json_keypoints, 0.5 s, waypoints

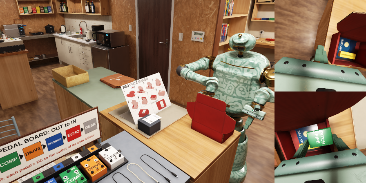R 477 16 120, 28 2 -96, 7 -100 0, 79. L 438 284 133, 41 -6 -91, 7 -99 10, 0. Base. Camera 1517 671 814, -54 -74 -42, -80 60 -2
{"right": {"points": [442.7, 13.5, 235.1, 473.4, 65.4, 120.1, 480.0, -33.5, 120.0]}, "left": {"points": [388.7, 291.6, 242.8, 438.3, 274.2, 134.4, 436.9, 294.0, 132.4]}, "base": [0.0, 0.0, 0.000]}

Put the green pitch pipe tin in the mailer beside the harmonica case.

{"right": {"points": [449.7, 79.5, 184.8, 478.1, 131.3, 70.4, 490.6, 38.7, 69.7]}, "left": {"points": [390.3, 291.3, 242.6, 438.8, 273.4, 133.8, 437.4, 293.3, 131.8]}, "base": [-0.5, 0.9, 0.000]}
